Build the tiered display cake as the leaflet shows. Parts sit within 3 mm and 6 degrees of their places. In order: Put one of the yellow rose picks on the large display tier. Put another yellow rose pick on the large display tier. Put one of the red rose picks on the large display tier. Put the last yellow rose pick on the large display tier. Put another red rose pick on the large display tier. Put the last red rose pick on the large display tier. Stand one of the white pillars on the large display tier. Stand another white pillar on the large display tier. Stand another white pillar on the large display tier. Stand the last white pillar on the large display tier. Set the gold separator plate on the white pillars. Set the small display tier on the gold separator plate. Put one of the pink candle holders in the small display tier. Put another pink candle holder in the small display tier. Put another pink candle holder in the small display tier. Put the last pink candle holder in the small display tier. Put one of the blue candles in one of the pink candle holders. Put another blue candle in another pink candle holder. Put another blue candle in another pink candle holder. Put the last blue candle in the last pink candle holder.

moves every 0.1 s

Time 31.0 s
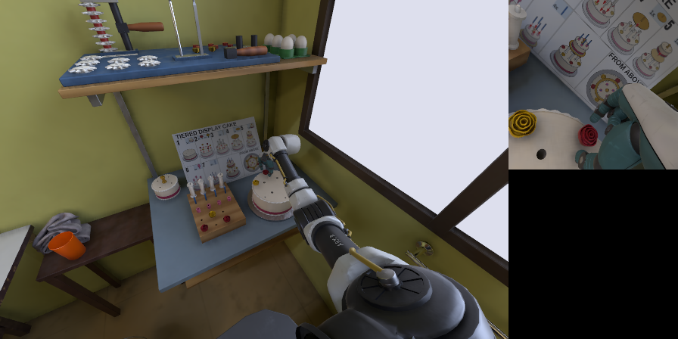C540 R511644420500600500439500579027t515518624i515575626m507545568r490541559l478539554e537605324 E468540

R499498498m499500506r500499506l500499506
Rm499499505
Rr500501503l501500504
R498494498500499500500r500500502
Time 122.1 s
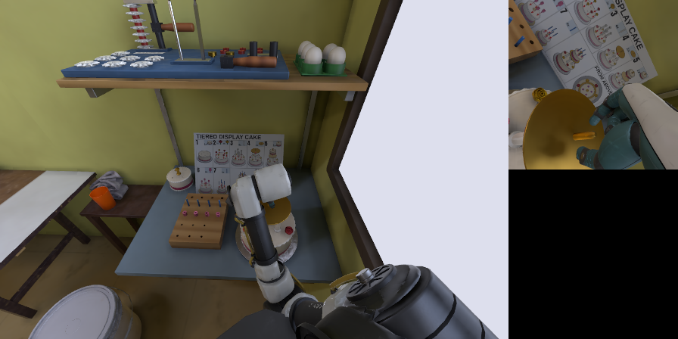C540 R510617355526596510474497596020t515522625i515571625m506543568r490541560l478540555e517632281 E468540

Rm500500506l501499503
R500496499500500498500m500500502r500499503
R503491501500500494500m500501502r500500502l501500501
R508489505499501488500l500500501
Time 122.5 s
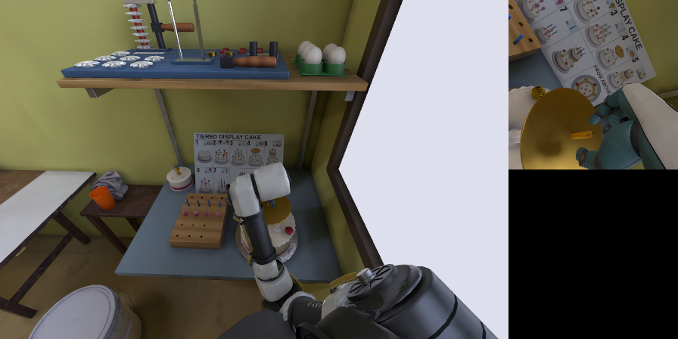C540 R511616355529595510473498596021t515521625i515572625m507543573r490539564l479538558e516632282 E468540

R514494510497503478500r500501501l500500501
R517497514496505471500r500501501
R514492515495508468500l500501501
R510485513494509468500
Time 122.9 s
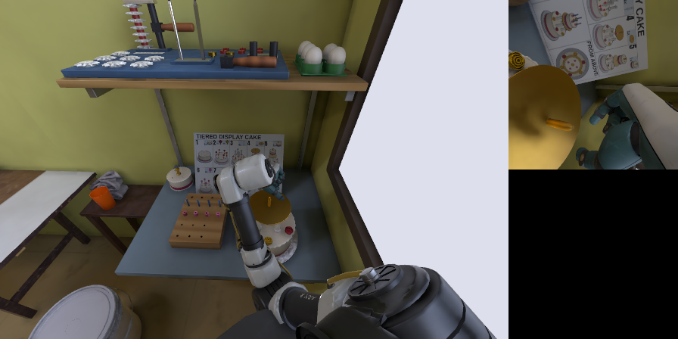C540 R519613360563578501483512598021t515521625i515572625m507544574r490540566l479539559e509628288 E468540

R506480511492508468500
R504482508491505470500
R502490505493501476500
R501497502495498484500
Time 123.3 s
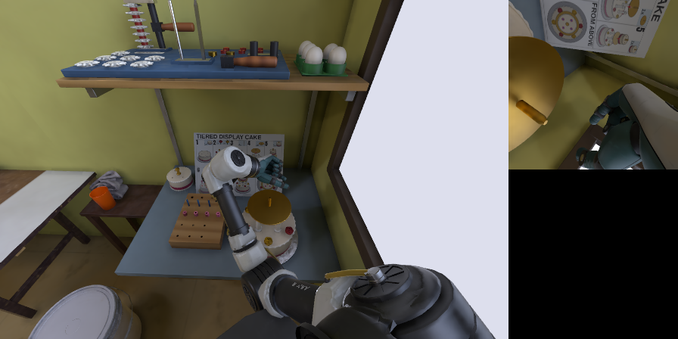C540 R522606364588545489498527596021t515521625i515572625m507544574r490540566l478539560e504624292 E468540

R501499499498499492500
hold
hold
R499499499
